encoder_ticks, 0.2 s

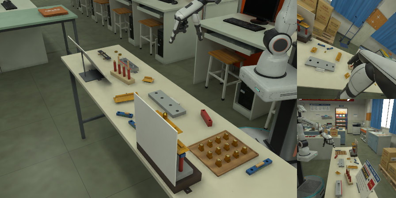R joints 17 -14 120 3 46 -37, 535 -79 306, 0 0 -100, 100 0 0, 97, tips 21 -16 175, 22 143 178, 9 62 106, -15 57 94, -30 56 85. Torso joints 476. Base. Camera 956 1249 781, -14 -84 -52, -98 18 -2
2236,1885,3412,2087,2572,1624,97,21,-16,175,22,143,178,9,62,106,-15,57,94,-30,56,85,476,0,0,2048

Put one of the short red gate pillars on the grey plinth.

2236,1886,3411,2088,2574,1622,97,21,-15,175,22,148,176,9,62,106,-15,57,93,-30,55,85,476,31,-43,2048
